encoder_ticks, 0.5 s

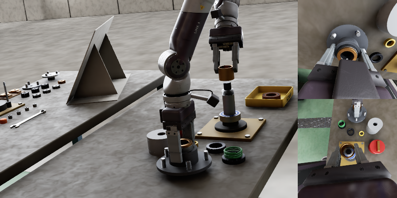R joints -32 29 36 91 86 34 40, 378 156 194, -3 64 -77, 100 5 -1, 43. L joints 33 56 28 67 0 29 -41, 450 438 50, 1 0 -100, -15 -99 0, 74. Torso joints 778. Base. Camera 115 1550 520, 33 -90 -27, -94 -31 -12
1688,2373,2457,3082,3031,2440,2508,43,2419,2682,2365,2809,2052,2378,1578,74,778,0,0,2048

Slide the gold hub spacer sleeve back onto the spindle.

1688,2415,2497,3037,3086,2439,2441,32,2419,2669,2366,2818,2052,2378,1578,63,779,0,0,2048
